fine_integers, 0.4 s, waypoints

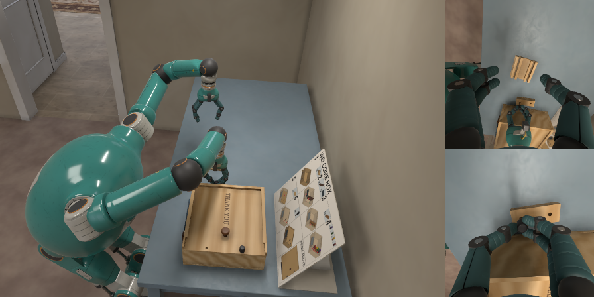R 425 164 61, 0 -1 -100, 100 6 0, 5, tips 0 -10 143, 12 12 145, -12 11 145. L 351 403 209, -1 0 -100, 97 26 -1, 69, tips 0 44 146, 12 -42 147, -12 -42 147. Base. Camera 555 -870 1090, -8 77 -63, 99 13 4
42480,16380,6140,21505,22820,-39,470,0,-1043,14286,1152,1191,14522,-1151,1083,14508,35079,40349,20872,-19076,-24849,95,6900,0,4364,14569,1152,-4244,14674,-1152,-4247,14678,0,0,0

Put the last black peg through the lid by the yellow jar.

42362,15388,16860,21508,22812,-46,0,0,891,13284,1151,-548,13771,-1152,-534,13787,35057,40366,20860,-19075,-24852,95,6928,0,4392,14569,1152,-4251,14676,-1152,-4254,14680,-1,4,0
